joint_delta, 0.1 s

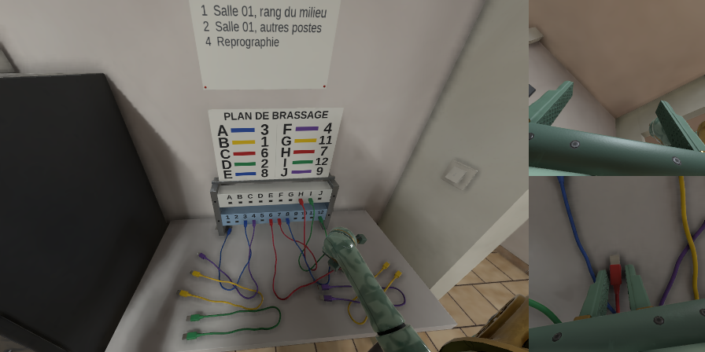R joints -1 15 13 106 35 -118 106, 348 -453 838, 8 -37 -93, -98 -21 -1, 23. L joints -20 14 24 133 -143 -80 -82, 219 349 1301, 0 -14 99, -90 -44 -6, 110. Torso joints 408. Base. Head -25 32. Camera 125 -38 1468, 77 -36 -53, -42 -91 0

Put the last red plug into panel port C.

R501500500499499501500477 B500500500
